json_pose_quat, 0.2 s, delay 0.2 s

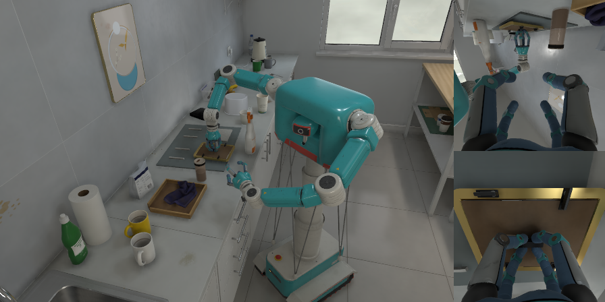R 349 -440 891, 0 0 -100, 7 100 0, 13, tips 0 -12 122, 14 0 122, 0 14 122, -14 0 122. L 462 -51 1015, -18 -98 0, 70 -13 -71, 60, tips 0 37 123, 37 0 123, 0 -37 123, -37 0 123. Base. Camera 1083 966 1852, -43 -74 -53, -85 53 -5
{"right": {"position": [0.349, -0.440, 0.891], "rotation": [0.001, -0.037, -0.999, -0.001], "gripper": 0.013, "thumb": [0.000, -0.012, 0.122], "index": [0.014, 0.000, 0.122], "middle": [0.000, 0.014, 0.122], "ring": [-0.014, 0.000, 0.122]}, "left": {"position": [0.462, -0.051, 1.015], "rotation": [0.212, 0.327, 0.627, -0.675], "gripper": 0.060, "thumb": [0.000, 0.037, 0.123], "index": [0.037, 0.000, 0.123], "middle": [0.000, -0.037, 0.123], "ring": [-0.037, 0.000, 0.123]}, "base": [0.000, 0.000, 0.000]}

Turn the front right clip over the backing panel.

{"right": {"position": [0.342, -0.504, 0.888], "rotation": [0.000, -0.007, -1.000, 0.001], "gripper": 0.000, "thumb": [0.000, 0.013, 0.102], "index": [-0.023, 0.000, 0.089], "middle": [0.000, -0.023, 0.089], "ring": [0.024, 0.000, 0.088]}}
